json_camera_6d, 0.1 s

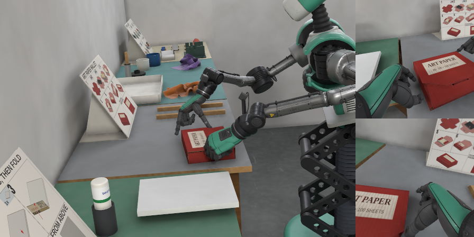R 50 43 1724, 11 98 -14, -97 14 22, 82, tips 13 -23 119, 15 104 124, 6 44 75, -10 40 66, -21 39 59. L 130 113 1483, 3 63 78, 99 -11 5, 24, tips 15 -20 125, 15 -74 126, 6 -44 74, -10 -40 66, -21 -39 60. Base. Camera 618, -8 -95 -31
{"right": {"position": [0.050, 0.043, 1.724], "rotation": [-0.236, -0.112, -0.965, -0.966, 0.138, 0.220], "gripper": 0.082, "thumb": [0.013, -0.023, 0.119], "index": [0.015, 0.104, 0.124], "middle": [0.006, 0.044, 0.075], "ring": [-0.010, 0.040, 0.066], "little": [-0.021, 0.039, 0.059]}, "left": {"position": [0.130, 0.113, 1.483], "rotation": [-0.121, -0.771, 0.625, 0.992, -0.113, 0.052], "gripper": 0.024, "thumb": [0.015, -0.020, 0.125], "index": [0.015, -0.074, 0.126], "middle": [0.006, -0.044, 0.074], "ring": [-0.010, -0.040, 0.066], "little": [-0.021, -0.039, 0.060]}, "base": [0.000, 0.000, 0.000]}

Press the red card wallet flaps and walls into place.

{"right": {"position": [0.051, 0.043, 1.726], "rotation": [-0.233, -0.112, -0.966, -0.967, 0.130, 0.218], "gripper": 0.079, "thumb": [0.013, -0.021, 0.120], "index": [0.015, 0.105, 0.124], "middle": [0.006, 0.044, 0.075], "ring": [-0.010, 0.040, 0.066], "little": [-0.022, 0.038, 0.060]}, "left": {"position": [0.130, 0.113, 1.482], "rotation": [-0.121, -0.771, 0.625, 0.992, -0.113, 0.052], "gripper": 0.024, "thumb": [0.015, -0.019, 0.125], "index": [0.015, -0.074, 0.125], "middle": [0.006, -0.044, 0.074], "ring": [-0.010, -0.040, 0.066], "little": [-0.021, -0.039, 0.060]}, "base": [0.000, 0.000, 0.000]}
